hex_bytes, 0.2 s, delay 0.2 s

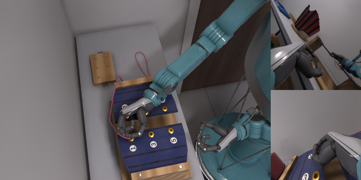R -38 781 298, -7 30 -95, -100 0 7, 0, tips 18 41 107, 19 51 108, 6 45 63. L 181 852 347, -94 -10 31, 31 0 95, 15, tips 18 -26 107, 17 -68 107, 6 -43 75. Base. Camera 1674, -2 85 52, 100 3 0

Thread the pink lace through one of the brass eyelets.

7F67FF7F97FB7F07F3FF9800800800800800800800800800800800800800800800D8C800800800800800800800800800800800800
